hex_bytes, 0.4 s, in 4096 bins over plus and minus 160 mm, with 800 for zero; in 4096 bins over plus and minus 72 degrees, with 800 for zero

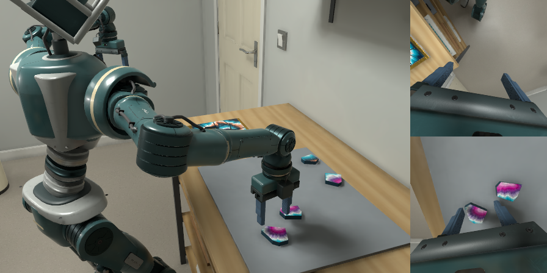R 147 565 681, 0 100 0, 88 0 48, 67. L -375 362 1330, 0 100 0, -89 0 46, 110. Base. Camera 619, -2 45 89, 100 4 0

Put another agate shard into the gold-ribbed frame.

6C578984A7FE8087E7632800800800800800800000800800800
